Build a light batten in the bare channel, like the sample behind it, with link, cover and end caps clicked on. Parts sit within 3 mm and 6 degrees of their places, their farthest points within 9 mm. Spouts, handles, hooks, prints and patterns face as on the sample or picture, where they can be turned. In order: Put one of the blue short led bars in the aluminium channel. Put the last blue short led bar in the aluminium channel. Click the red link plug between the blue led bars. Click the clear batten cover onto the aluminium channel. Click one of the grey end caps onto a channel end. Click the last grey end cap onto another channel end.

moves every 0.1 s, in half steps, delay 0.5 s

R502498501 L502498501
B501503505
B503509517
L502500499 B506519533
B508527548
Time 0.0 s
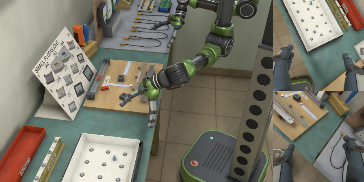C537 R537735683432572490449462577126t500425646i512574647m488574647e648688675 L500727506455584471427483566126t500575645i512426647m488426647e591688578

B510534559
B511538566
B511540568
B510538566
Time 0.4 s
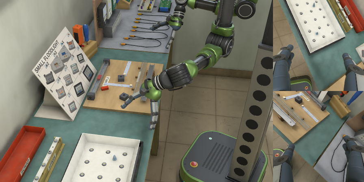C537 R531735676432572486445462574126t500425646i512574647m488574647e641688673 L504726497456584468424484562126t500575645i512426647m488426647e590688573

B509533560
B507527550
B506519535
B503510519
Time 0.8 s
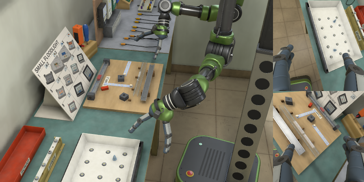C537 R508735641436572474431462562126t500425646i512574647m488574647e618688661 L515727460463584461413484546126t500575645i512426647m488426647e587688553

hold
hold
hold
hold
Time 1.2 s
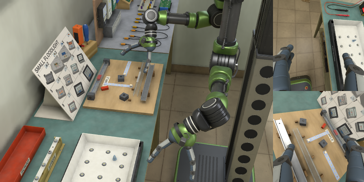C537 R497735612441573464423462551126t500425646i512574647m488574647e602688648 L532727434469584456407483533126t500575645i512426647m488426647e588688537

R501500496
hold
L501500498
hold
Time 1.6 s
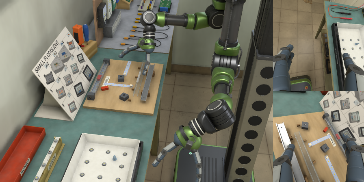C537 R496735611441572463422462550126t500425646i512574647m488574647e601688647 L533726434470584455407483532126t500575645i512426647m488426647e588688536

hold
hold
hold
hold
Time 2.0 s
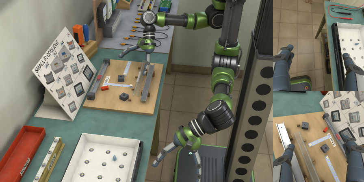C537 R496735610441572464422462550126t500425646i512574647m488574647e601688647 L533727433470584455407484532126t500575645i512426647m488426647e588688536

hold
hold
hold
hold
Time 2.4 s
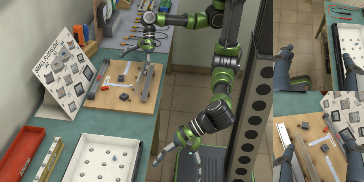C537 R496735611441572464422462550126t500425646i512574647m488574647e601688647 L533727433470584455407483532126t500575645i512426647m488426647e588688536

hold
hold
hold
hold
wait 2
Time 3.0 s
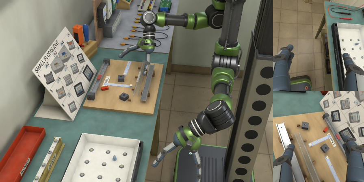C537 R496735611441572464422462550126t500425646i512574647m488574647e601688647 L533727433470584455407484532126t500575645i512426647m488426647e588688536

R499498502503496503500t500508500i500492500m500492500 L501496506500502500500t500491500i500509500m500509500
R493500499508488506500t500512500i500488500m500488500 L494492511496504499500t500488500i500512500m500512500
R483504496518476510500t500511500i500489500m500489500 L485488521488512495500t500489500i500511500m500511500
R474510491529462516500t500510499i500490499m500490499 L475484531478522492500t500489499i500511499m500511499
R466516488539448519500t500511500i500489500m500489500 L463482542465534486500t500489500i500511500m500511500
R466524485547434518500t500511500i500489500m500489500 L457480550453546482500t500489500i500511500m500511500
R466526485550426515500t500512500i500488500m500488500 L451480556445554478500t500488500i500512500m500512500
R470526483554422510500t500511499i500489498m500489498 L452482559439560476500t500489500i500512500m500512500
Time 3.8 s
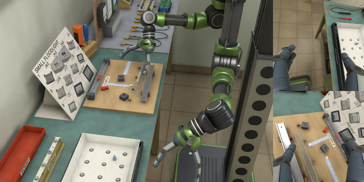C537 R495735611441572463421460546113t500434646i512564647m488564647e599688647 L532726434470584455407484533113t500566646i512436647m488436647e588688537

R476524485553422505500t500511494i500489493m500489493 L450484560438564475500t500489500i500512500m500512500
R483520486553422502500t500512489i500488488m500488488 L450486560436566474500t500488500i500512500m500512500
R488516490552422496500t500513485i500488486m500488486 L449486559438568475500t500488500i500512500m500512500
R492510491552422491500t500512489i500489490m500489490 L450486557438568475500t500488500i500512500m500512500
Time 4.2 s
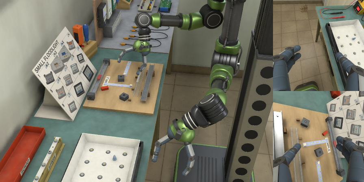C537 R490738608445575462417445512089t500446646i512552647m488552647e590686645 L526724440466576445415500552089t500554646i512448647m488448647e591688543

R494502495553424486500t500511493i500489494m500489494 L450488557438570475500t500488500i500512500m500512500
R497494497552424481500t500510497i500490498m500490498 L450488557437572476500t500488500i500512500m500512500
R500486500552428478500t500506499i500494499m500494499 L450490557438572478500t500494500i500505500m500505500
R503476503552432475500t500505500i500495500m500495500 L450490557438572478500t500491497i500507498m500507498
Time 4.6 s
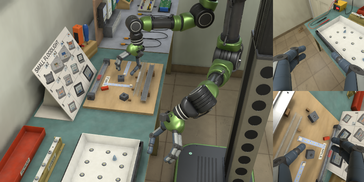C537 R486743606459584464426447460059t500461639i512537638m488537638e578683640 L517721449455561434440534572061t500540646i512462647m488462647e595688549

R506470505546442476500t500505500i500495500m500495500 L449488556438574478500t500496500i500503500m500503500
R508468506539452478500t500502499i500498499m500498499 L449488556438576478500t500493498i500506499m500506499
R508472506527468483500t500509495i500493497m500493497 L447488558438576478500t500484494i500513496m500513496
R509478505517480488500t500503498i500498499m500498499 L447490558438576478500t500499500i500501500m500501500
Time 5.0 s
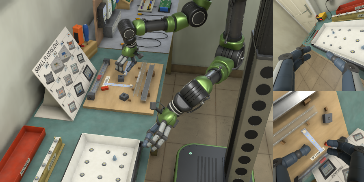C537 R485744605480595477449470419033t500474629i512524631m488524631e567678632 L508719458437545437476566571033t500526646i512475647m488475647e598687551

R506486505t500508496i500494498m500494498 L447490555438576478500t500491497i500508498m500508498
Rt500499502i500500501m500500501 L448490553441576477500t500508504i500495503m500495503
Rt500504499i500497499m500497499 L448490553441576477500i500497502m500497502
Rt500495504i500503502m500503502 L450490552442576479500
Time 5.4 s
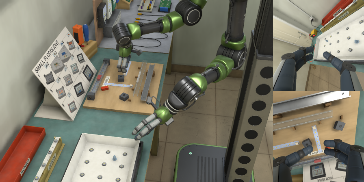C537 R486740606497600498476497403024t500479629i512520630m488520630e561673626 L499717467419535454511588547022t500519644i512480646m488480646e599687550

L451490550442574479500
L451490550442574479500
Rt500498501 L451490550442574479500
L448490551442574479500
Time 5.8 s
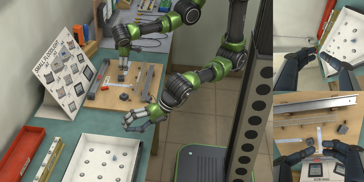C537 R487738607501600503482503402014t500484626i512516629m488516629e561672625 L490716477408534479534594504012t500514643i512485645m488485645e597688546

L447490552442576479500
L447490552441576477500
L447490552439576476500
L446490554439576476500
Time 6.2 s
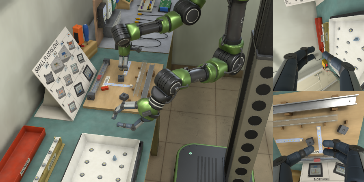C537 R487737607501600503482503402020t500481630i512518630m488518630e561672625 L481715485410543505538583459020t500519645i512482647m488482647e592688541

L447492555441576475500
L446492556442576473500
L447492555442576470500
L447492555442574470500
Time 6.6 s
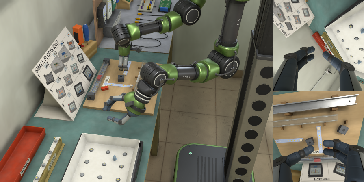C537 R487738607501600503482503402021t500480630i512518630m488518630e561672625 L473714494423559525521560423020t500519645i512482647m488482647e584688536

L447494555443574469500
L447496555444572467500
L449498556445570466500
L450500555448566465500
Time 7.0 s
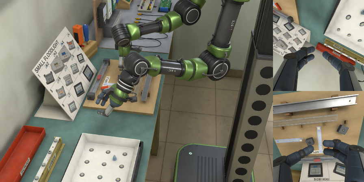C537 R487738607501600503482503402021t500480630i512518630m488518630e561672625 L463713504449581530485526404020t500519645i512482647m488482647e572687533

L455502551457556467500
L460504545466546472500
L471504536478532479500
L480504525487518487500
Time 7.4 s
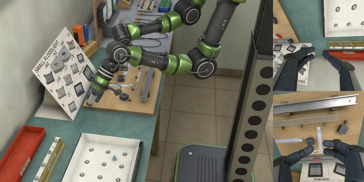C537 R487738607501600503482503402021t500480630i512518630m488518630e561672625 L455713511472594519454504412020t500519645i512482647m488482647e559683534

L490500515494508495500
hold
hold
L502498501
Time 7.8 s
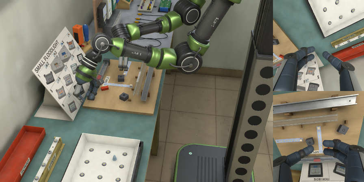C537 R487738607501600503482503402021t500480630i512518630m488518630e561672625 L448715519494600501429496430020t500519645i512482647m488482647e548679537

hold
hold
hold
hold
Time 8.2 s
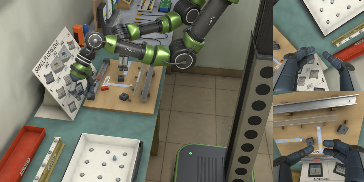C537 R487738607501600503482503402021t500480630i512518630m488518630e561672625 L446715521497600497425496434020t500519645i512482647m488482647e546678537

R506496502 L506496502
hold
hold
R503498503
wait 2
R502504501 L503502503
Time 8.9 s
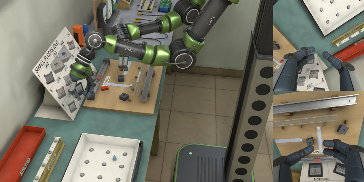C537 R487737607501600503482503402021t500480630i512518630m488518630e561673625 L446715521497600497425496434020t500519645i512482647m488482647e546678537

R503516503e496514499 L503516503e496516499
R503534503e496532499 L503534503e496532499
R503552503e496546499 L503550503e496548499
R502560501e494550498 L502558501e497552500
R502560501e494550498 L502558501e497552500
R502550501e497552497 L502550501e496552499
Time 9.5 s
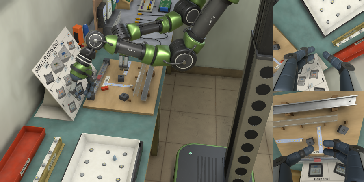C537 R487738607501600503482503402021t500480630i512518630m488518630e561673625 L446715521497600497425496434020t500519645i512482647m488482647e546678537

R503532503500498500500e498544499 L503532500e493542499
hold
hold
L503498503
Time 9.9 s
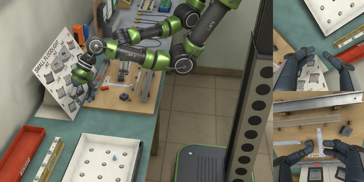C537 R487746607501600503482503402021t500480630i512518630m488518630e561681625 L446724521497600497425496434020t500519645i512482647m488482647e546687537

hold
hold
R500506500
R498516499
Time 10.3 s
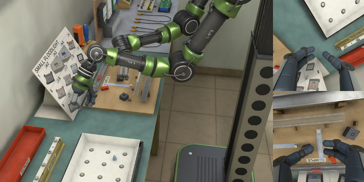C537 R487751607501600503483503402021t500480630i512518630m488518630e561687625 L446729521497600497425496434020t500519645i512482647m488482647e546692537

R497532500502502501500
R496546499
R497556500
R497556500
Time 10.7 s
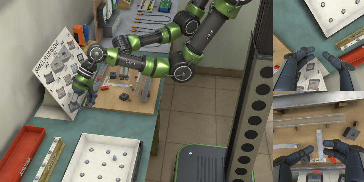C537 R487752607501600503483503401021t500480630i512518630m488518630e561687625 L446729521497600497425496434020t500519645i512482647m488482647e546692537

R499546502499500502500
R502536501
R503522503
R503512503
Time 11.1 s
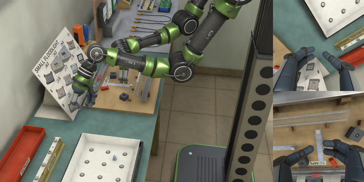C537 R486758607501600504482504402021t500480630i512518630m488518630e559685624 L446729521497600497425496434020t500519645i512482647m488482647e546692537

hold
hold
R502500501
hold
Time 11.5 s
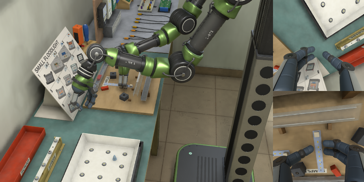C537 R486766607501600504482504402021t500480630i512518630m488518630e557683623 L446729521497600497425496434020t500519645i512482647m488482647e546692537

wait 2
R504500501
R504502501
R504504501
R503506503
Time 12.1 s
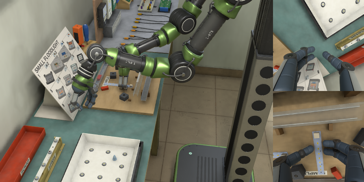C537 R485766607500600504482504402021t500480630i512518630m488518630e556683623 L446729521497600497425496434020t500519645i512482647m488482647e546692537

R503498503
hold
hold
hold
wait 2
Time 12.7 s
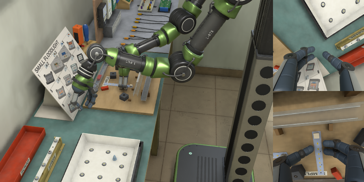C537 R486766607500600504482504402021t500480629i512518630m488518630e556683623 L447729521497600497425496434020t500519645i512482647m488482647e546692537

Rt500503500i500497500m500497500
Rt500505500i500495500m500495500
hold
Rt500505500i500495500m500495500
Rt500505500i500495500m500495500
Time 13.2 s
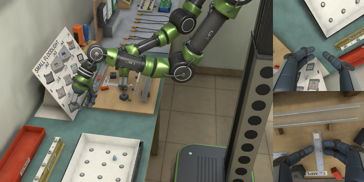C537 R486766607500600504482504402021t500480629i512518630m488518630e556683623 L446729521497600497425496434020t500519645i512482647m488482647e546692537

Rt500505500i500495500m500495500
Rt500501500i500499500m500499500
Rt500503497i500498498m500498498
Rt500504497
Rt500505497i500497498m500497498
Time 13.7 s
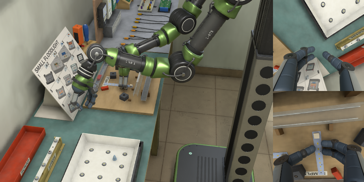C537 R486766607500600504482504402010t500486629i512513630m488513630e556683623 L446729521497600497425496434020t500519645i512482647m488482647e546692537

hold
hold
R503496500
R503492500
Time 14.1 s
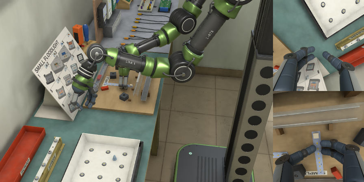C537 R486766607500600504482504402010t500486630i512513631m488513631e556683623 L446729521497600497425496434020t500519645i512482647m488482647e546692537

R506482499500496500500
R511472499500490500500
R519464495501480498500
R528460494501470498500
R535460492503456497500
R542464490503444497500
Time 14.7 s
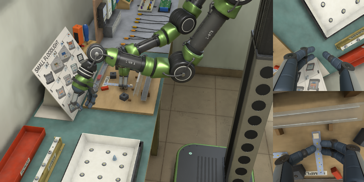C537 R486766607500600504482504402010t500486630i512513631m488513631e557683623 L446729521497600497425496434020t500519645i512482647m488482647e546692537

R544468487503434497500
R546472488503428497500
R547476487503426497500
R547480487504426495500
